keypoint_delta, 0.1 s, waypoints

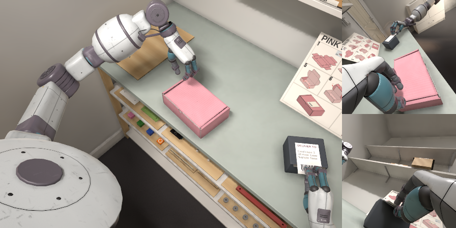R 385 904 361, 14 34 93, 5 -94 33, 0, tips 22 49 153, 30 69 155, 6 70 155. L -15 850 776, -2 100 0, -81 -2 58, 20, tips 21 -38 153, 30 -78 154, 6 -79 155. Base. Camera 1780, -6 82 56, 100 7 0

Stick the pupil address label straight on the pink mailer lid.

R501499501499495501499504498t500503499i500497499m500498499 L500500500497500502504500497t500501500i500500500m500500500 B499500500
